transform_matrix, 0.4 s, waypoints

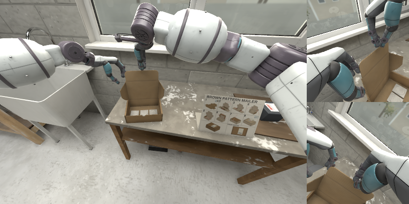R 806 19 1099, 11 0 -99, 99 7 11, 0, tips 21 51 153, 30 65 155, 6 65 153. L 811 152 1029, -3 -37 -93, -87 47 -16, 45, tips 21 -26 153, 30 -90 155, 6 -91 154. Base. Head -4 43. Camera 230 -7 1361, 73 -5 -68, -7 -100 0
right matrix: -0.068 0.992 0.105 0.806 0.998 0.069 0.003 0.019 -0.004 0.105 -0.994 1.099; gripper: 0.000; thumb: 0.021 0.051 0.153; index: 0.030 0.065 0.155; middle: 0.006 0.065 0.153
left matrix: -0.497 -0.867 -0.028 0.811 -0.801 0.471 -0.370 0.152 0.334 -0.161 -0.929 1.029; gripper: 0.045; thumb: 0.021 -0.026 0.153; index: 0.030 -0.090 0.155; middle: 0.006 -0.091 0.154
base: 0.000 0.000 0.000
head: -0.070 0.752

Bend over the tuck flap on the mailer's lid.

right matrix: 0.000 0.995 0.103 0.811 1.000 0.001 -0.009 0.025 -0.009 0.103 -0.995 1.099; gripper: 0.001; thumb: 0.022 0.053 0.152; index: 0.030 0.063 0.154; middle: 0.006 0.066 0.154
left matrix: -0.500 -0.865 -0.032 0.810 -0.798 0.474 -0.372 0.153 0.337 -0.161 -0.928 1.029; thumb: 0.021 -0.025 0.153; middle: 0.006 -0.090 0.154
